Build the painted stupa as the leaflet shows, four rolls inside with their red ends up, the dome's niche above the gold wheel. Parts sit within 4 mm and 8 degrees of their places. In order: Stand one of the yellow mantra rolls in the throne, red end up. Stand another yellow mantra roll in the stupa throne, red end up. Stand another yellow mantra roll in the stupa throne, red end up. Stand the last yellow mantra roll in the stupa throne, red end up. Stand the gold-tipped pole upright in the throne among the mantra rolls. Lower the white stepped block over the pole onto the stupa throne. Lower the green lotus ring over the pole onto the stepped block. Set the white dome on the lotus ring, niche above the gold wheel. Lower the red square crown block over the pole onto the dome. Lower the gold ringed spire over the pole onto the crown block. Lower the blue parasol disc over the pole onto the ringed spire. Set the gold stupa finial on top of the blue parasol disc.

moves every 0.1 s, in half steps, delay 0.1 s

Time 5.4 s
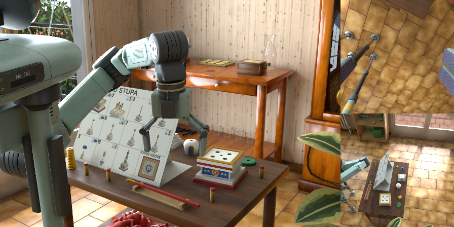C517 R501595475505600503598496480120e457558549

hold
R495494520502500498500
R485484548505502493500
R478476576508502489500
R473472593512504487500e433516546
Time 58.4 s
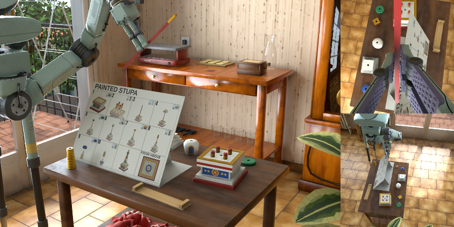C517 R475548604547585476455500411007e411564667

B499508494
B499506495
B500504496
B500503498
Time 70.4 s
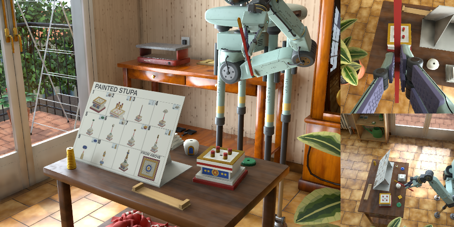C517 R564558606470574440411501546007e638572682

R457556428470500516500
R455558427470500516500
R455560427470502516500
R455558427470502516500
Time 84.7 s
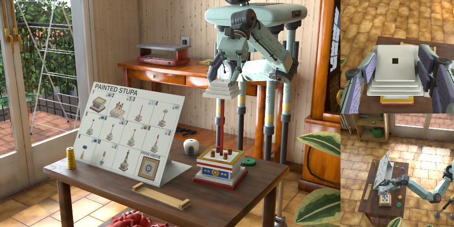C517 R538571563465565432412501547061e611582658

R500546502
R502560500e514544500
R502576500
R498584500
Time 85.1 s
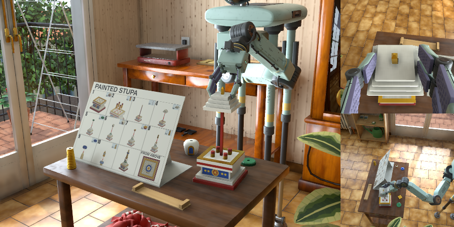C517 R538583563465565432412501547061e614590658

R500590500
R500590500
R500592502
R500588502
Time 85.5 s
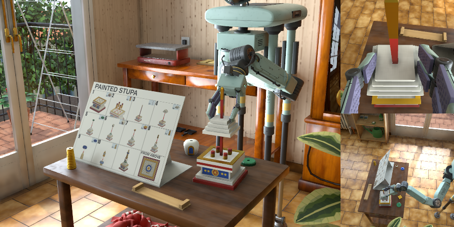C517 R538602563464564432412501547061e618602660

R500574502
R500556502
R500528502
R500508500
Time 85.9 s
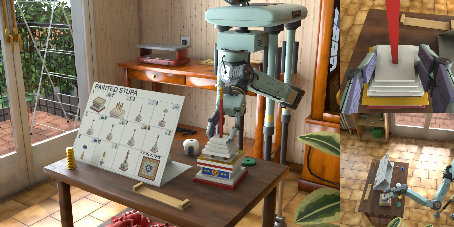C517 R538617563464565432412501547061e620612662

hold
hold
hold
R502504502
R504512503
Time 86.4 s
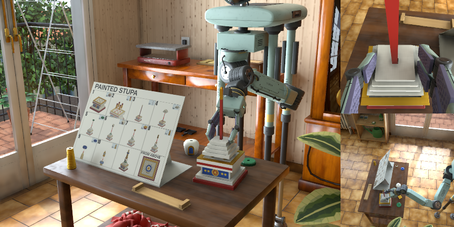C517 R538618563465565432412501547061e620613662

R502514502
R500510500
R500506500
hold
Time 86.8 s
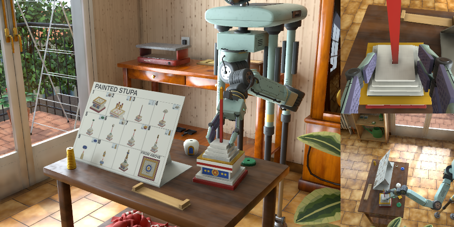C517 R538621563465565432412501547061e621614663

hold
hold
R500500500500500500514
hold
hold
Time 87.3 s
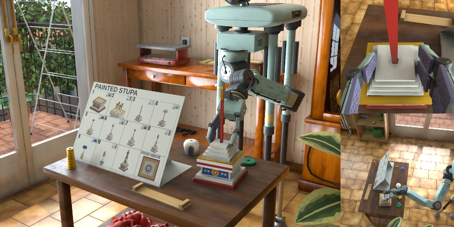C517 R538621563464565432412501547061e621615663

hold
hold
hold
R503498504
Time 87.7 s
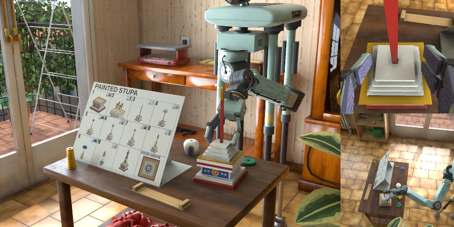C517 R538621563464564432412501547076e621615663

R515482526
R528464548500498500500
R540456560504486501500
R545460558508474501500
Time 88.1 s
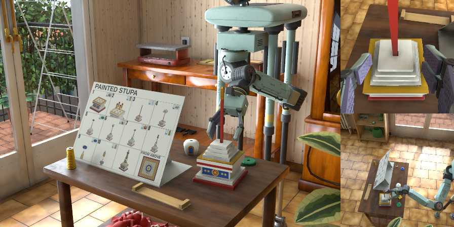C517 R542617569465564432412501547076e625614665

R544478548510466503500
R540502536510464503500
R538536531510462503500
R536564531510462503500
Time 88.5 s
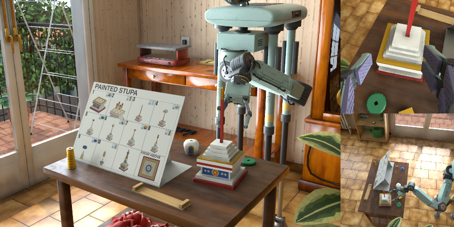C517 R551612580479568429403497526076e630610669

R536580531509460505500
R536578529509460505500
R536568531507462505500
R536554531507464505500
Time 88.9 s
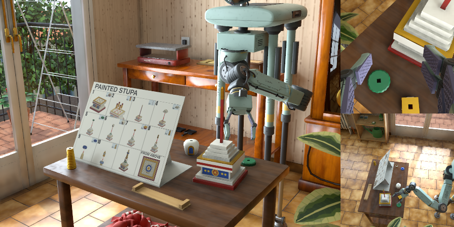C517 R558627586497572430400492496076e632618672

R531540526508468503500
R523530521506474503500e500504502
R513514512504484503500e502494500
R505504505502494500500
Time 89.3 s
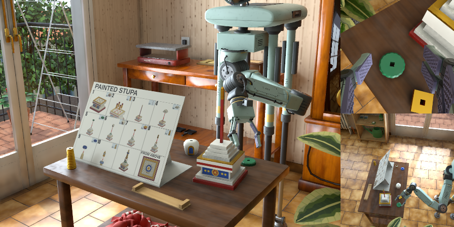C517 R565637592510574434404489473076e633622674

R500500500
hold
R500504498500500500492
R503524492
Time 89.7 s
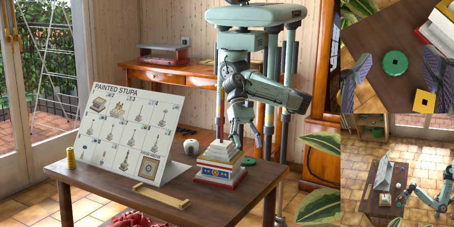C517 R566637593512575435405489470076e633621674

R506546487
R504548486
R501534492
R500518498
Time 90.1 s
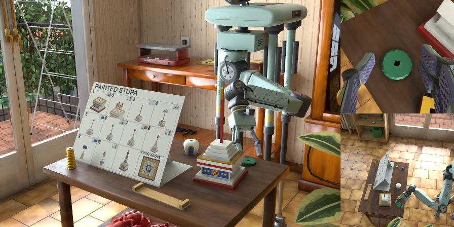C517 R566645590512575435405489470068e633625675

hold
hold
R500500500
R500500500500500500460
R500500500500500500460
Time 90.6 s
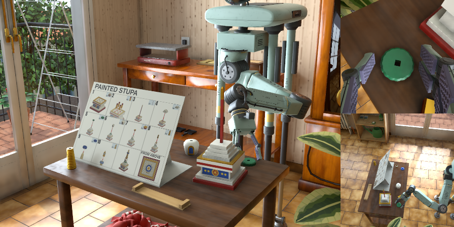C517 R566647590512575435405489470068e633626676

R500500500500500500460
R500500500500500500460
R500500500500500500460
R500500500500500500490
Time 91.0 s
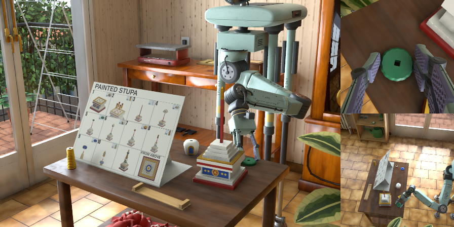C517 R566647590512575435405489470051e633626676

R500496500500500500490
R498470500500502500490
R496438497500504500500
R489414490502510500500
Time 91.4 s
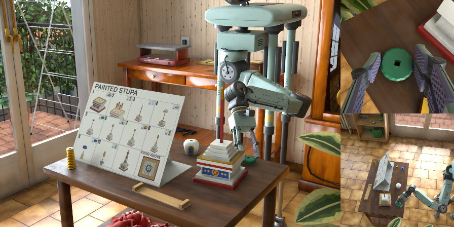C517 R566643590511575435405489471050e633625675

R480402483500516500500
R473400478500520500500
R469402476500522500500
R467402473498524500500
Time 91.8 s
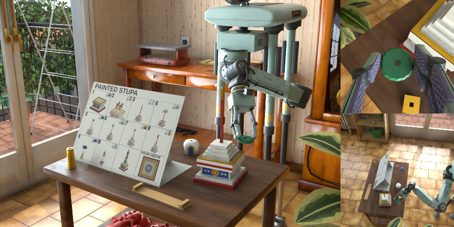C517 R562622586503576435402489483050e631614670

R467402473498524500500
R467400475498524500500
R469404478500524502500
R469404476500524502500
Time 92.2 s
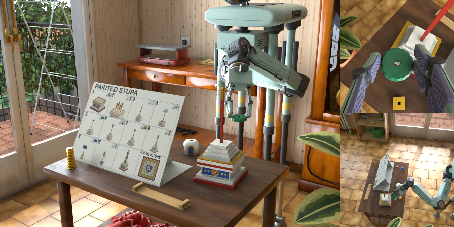C517 R554600581492575435401490501050e626601665

R467402473498524500500
R467402475498524500500
R469402476498524502500
R472416480498520502500
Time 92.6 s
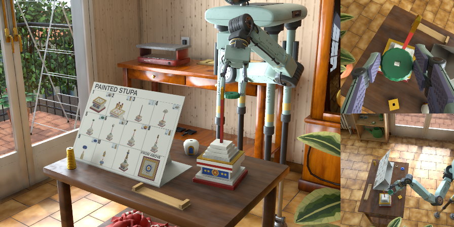C517 R547579575479576438403489519050e617588660

R480438485498514500500
R489466490498508500500
hold
R500500500
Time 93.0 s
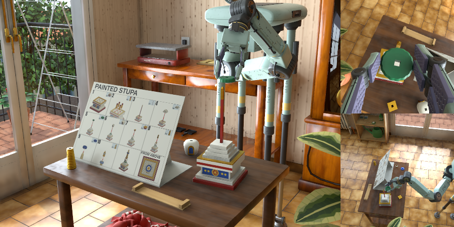C517 R544568572473575440405489529050e610579659

hold
R499500496
R489500476
R479500459
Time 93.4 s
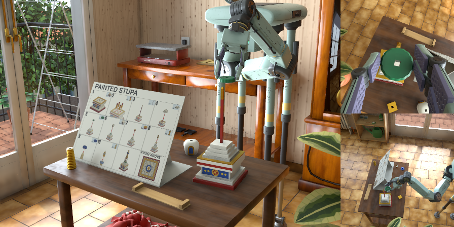C517 R543568571473575439405489529050e610579658

R480502457
R485504464
R491506479
R495510491500502500500
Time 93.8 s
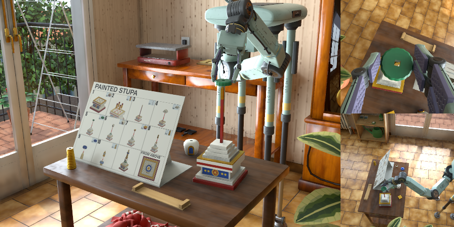C517 R540568563473575440405489529050e602576656

R498516498
R500520498500500500500
R500528500
R500538500
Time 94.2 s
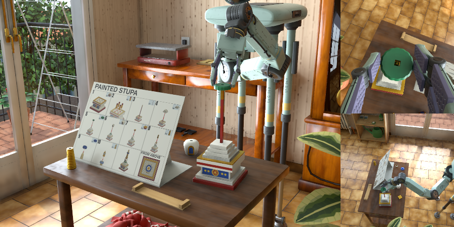C517 R539572562473575440405489529050e602578656

R500554500e515544496
R500570500
R500588500
R500598500
